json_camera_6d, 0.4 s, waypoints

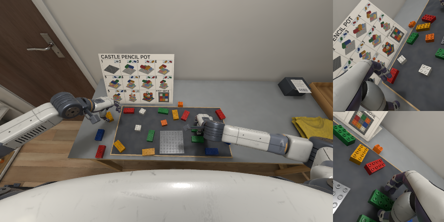R 175 91 713, 0 53 85, 6 -84 53, 43, tips 15 17 124, 24 76 125, 6 76 125, -10 40 66, -21 39 60. L -269 19 644, 0 54 84, -55 70 -45, 53, tips 15 -13 125, 23 -81 125, 6 -81 125, -10 -40 66, -21 -39 60. Base. Head -1 58. Camera 696, 0 -53 -85
{"right": {"position": [0.175, 0.091, 0.713], "rotation": [-0.998, -0.051, 0.038, 0.064, -0.844, 0.533], "gripper": 0.043, "thumb": [0.015, 0.017, 0.124], "index": [0.024, 0.076, 0.125], "middle": [0.006, 0.076, 0.125], "ring": [-0.010, 0.040, 0.066], "little": [-0.021, 0.039, 0.060]}, "left": {"position": [-0.269, 0.019, 0.644], "rotation": [0.835, 0.464, -0.296, -0.550, 0.705, -0.448], "gripper": 0.053, "thumb": [0.015, -0.013, 0.125], "index": [0.023, -0.081, 0.125], "middle": [0.006, -0.081, 0.125], "ring": [-0.010, -0.040, 0.066], "little": [-0.021, -0.039, 0.060]}, "base": [0.000, 0.000, 0.000], "head": [-0.020, 1.010]}

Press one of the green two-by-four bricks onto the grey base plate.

{"right": {"position": [0.175, 0.098, 0.724], "rotation": [-0.998, -0.052, 0.038, 0.064, -0.844, 0.533], "gripper": 0.029, "thumb": [0.015, 0.024, 0.124], "index": [0.024, 0.067, 0.125], "middle": [0.006, 0.067, 0.125], "ring": [-0.010, 0.040, 0.066], "little": [-0.021, 0.039, 0.060]}, "left": {"position": [-0.269, 0.019, 0.644], "rotation": [0.835, 0.464, -0.296, -0.550, 0.705, -0.447], "gripper": 0.053, "thumb": [0.015, -0.012, 0.125], "index": [0.024, -0.081, 0.125], "middle": [0.006, -0.081, 0.125], "ring": [-0.010, -0.041, 0.066], "little": [-0.021, -0.039, 0.060]}, "base": [0.000, 0.000, 0.000], "head": [-0.020, 1.010]}
